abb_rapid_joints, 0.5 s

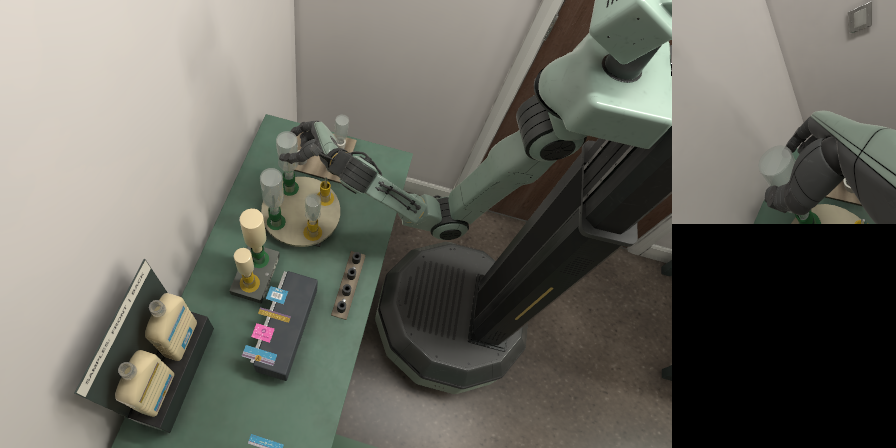R joints -17 11 125 -49 -91 102, 646 -3 241, 81 3 -58, 4 -100 1, 34, tips 20 19 149, 20 90 150, 8 54 76, -14 51 67. Torso joints 574. Base. Camera 375 775 1361, 7 -46 -88, -97 -25 5
MoveAbsJ [-17.2,11.5,125.0,-48.8,-90.6,102.1], vmax, fine, tool0;
g_MoveTo 34.4;
Set_thumb [20.5,18.8,148.6];
Set_index [19.9,90.5,150.0];
Set_middle [8.4,53.9,75.9];
Set_ring [-13.6,51.3,67.1];
Set_torso [574.0];
Set_base [0.0,0.0,0.0];

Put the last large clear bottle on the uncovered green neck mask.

MoveAbsJ [-17.2,11.5,124.9,-48.7,-90.6,102.2], vmax, fine, tool0;
g_MoveTo 44.7;
Set_thumb [19.3,12.7,148.7];
Set_index [19.9,98.8,150.1];
Set_middle [8.4,53.9,82.9];
Set_ring [-13.6,48.3,74.1];
Set_base [0.1,0.0,0.0];
